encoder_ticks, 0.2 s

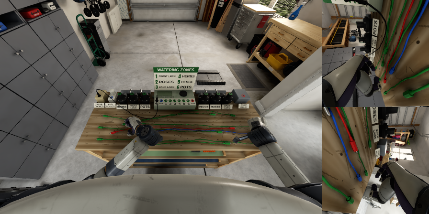R joints -27 45 12 116 -10 -62 9, 396 -569 945, -3 -76 -65, 100 -4 0, 10, tips 17 29 107, 18 65 108, 6 44 74, -10 40 66, -21 39 59. L joints 4 12 -47 117 -51 -109 14, 399 192 946, -4 76 -65, -100 -6 0, 9, tips 18 -30 106, 18 -64 108, 6 -43 74, -10 -41 66, -21 -39 60. Torso joints 820. Base. Head 0 53. Camera 124 0 1524, 60 0 -80, 0 -100 0
1739,2557,2185,3364,1938,1342,2154,10,17,29,107,18,65,108,6,44,74,-10,40,66,-21,39,59,2096,2189,1515,3384,1469,808,2205,9,18,-30,106,18,-64,108,6,-43,74,-10,-41,66,-21,-39,60,820,0,0,2048,2047,2651

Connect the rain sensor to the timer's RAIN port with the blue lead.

1743,2537,2162,3335,1887,1371,2164,11,17,29,107,18,66,109,6,44,75,-10,40,66,-21,39,59,2089,2194,1501,3351,1459,827,2219,9,18,-30,106,18,-64,108,6,-43,74,-10,-41,65,-21,-39,60,821,0,0,2048,2048,2651
